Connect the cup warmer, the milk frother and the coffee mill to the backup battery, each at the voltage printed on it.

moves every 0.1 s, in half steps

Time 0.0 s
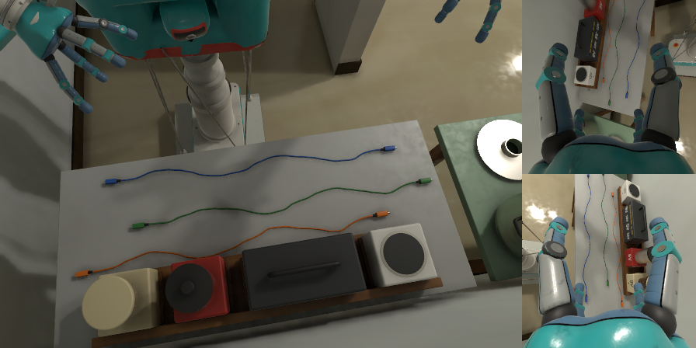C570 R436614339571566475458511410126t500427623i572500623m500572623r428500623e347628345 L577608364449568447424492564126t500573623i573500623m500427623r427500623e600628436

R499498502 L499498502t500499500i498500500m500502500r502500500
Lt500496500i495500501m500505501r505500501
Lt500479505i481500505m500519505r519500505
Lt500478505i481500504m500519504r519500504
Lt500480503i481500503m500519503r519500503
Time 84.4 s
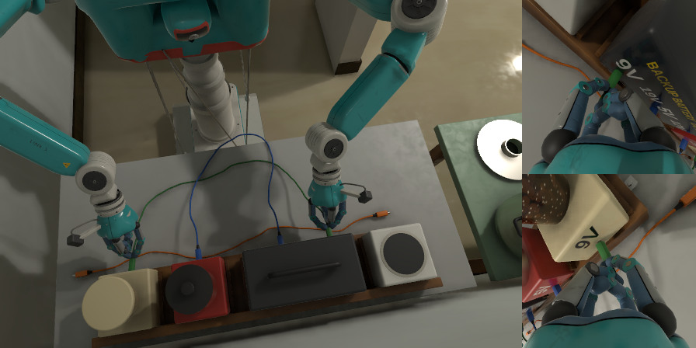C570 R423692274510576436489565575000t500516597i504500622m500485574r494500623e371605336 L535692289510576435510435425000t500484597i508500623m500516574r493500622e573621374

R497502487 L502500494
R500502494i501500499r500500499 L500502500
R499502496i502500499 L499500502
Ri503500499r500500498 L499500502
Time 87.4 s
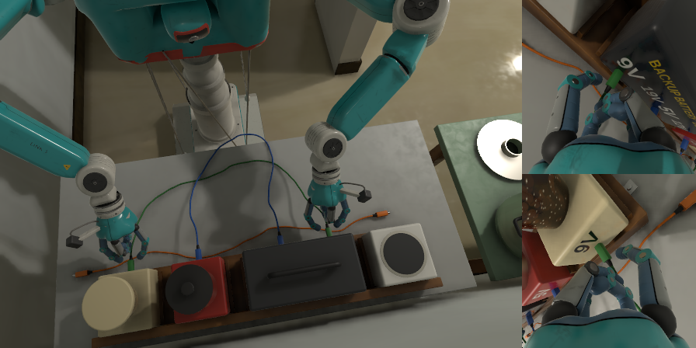C570 R423693273510575435489566575000t500516597i522500623m500484573r478500623e370605336 L535692290510575435510434426000t500484597i522500623m500516573r478500623e574621374

R497480518 L497478518
R493460533 L494458538
R484440550498498499500e470450525 L501438556
R471436554498496499500 L517434565498500501500
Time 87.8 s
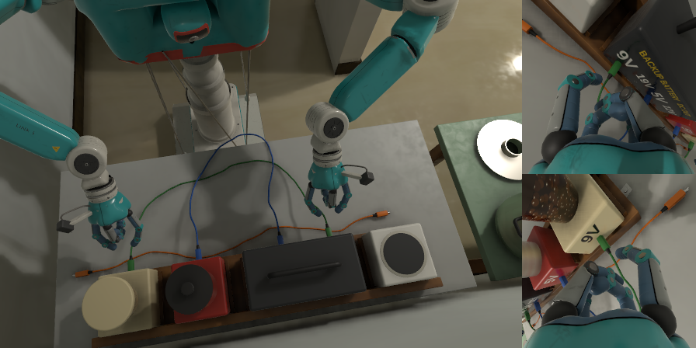C570 R421684281511575435488566574000t500516597i522500623m500484573r478500623e366599339 L535683298509575434510434426000t500484597i522500623m500516573r478500623e578616379

R444454530498492501500 L551458558496498501500e544466566
R421484501496490501500 L582488541496496499500
R417520479494488500500 L594520522496496499500
R423544470494488500500 L592544511496498499500
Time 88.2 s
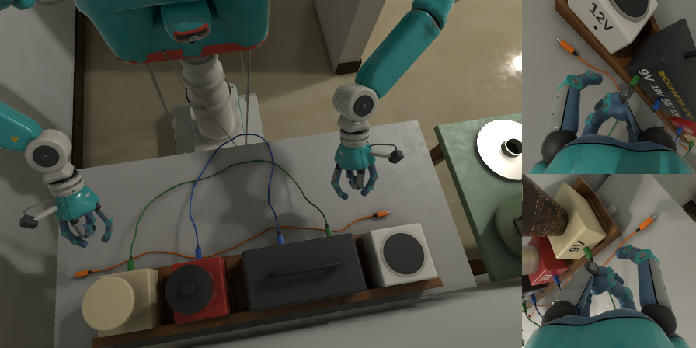C570 R405684280516573433483569570000t500516597i521500623m500484573r478500623e351597346 L552683306511573432512431428000t500484597i522500623m500516573r478500623e587613393

R438550470496490499500 L579552505496498499500
R451544474496492499500 L562546501496498499500
R465532482 L544532500
R478522488498498499500 L529522502498500499500
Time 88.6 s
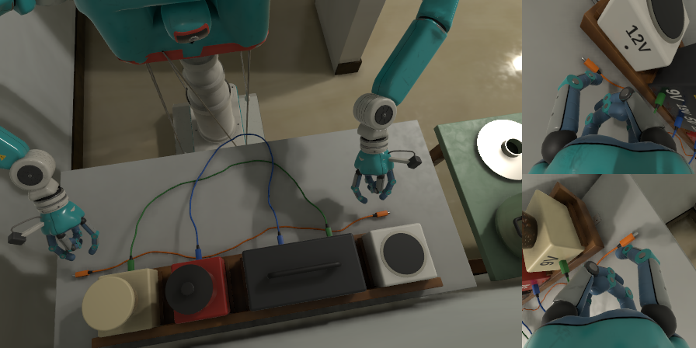C570 R396693275520571433480570568000t500516597i521500623m500484573r478500623e344605346 L565692305512571431512430430000t500484598i522500623m500516573r478500623e591618398

R489510495 L514510502
hold
hold
hold
hold
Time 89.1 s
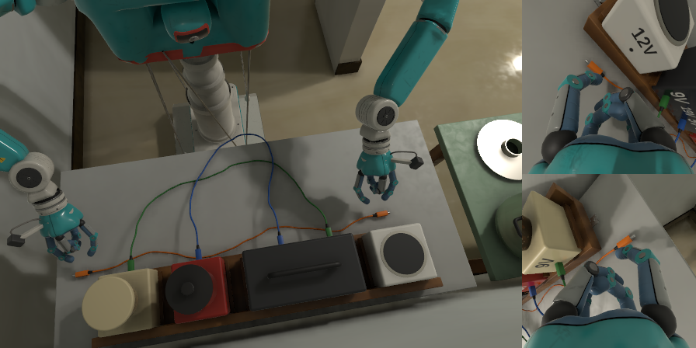C570 R395694275520571432480571568000t500516597i521500623m500484573r478500623e343607346 L566693305512571430512429430000t500484597i522500623m500516573r478500623e591619398

R502498492 L503500490e493496488
R505502481 L504502478
R508510471 L503504466500498500500
R510514470 L507510458
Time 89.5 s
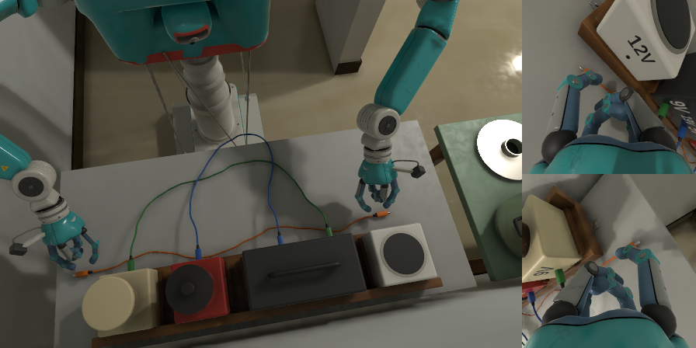C570 R396696270520571432480571568000t500516597i521500623m500484573r478500623e346608344 L566695299513571431513430430000t500484597i522500623m500516573r478500623e589620394

R507522473 L506520462
R505530481 L504528470498500499500
R503530490 L505530483
R501526496 L502528492
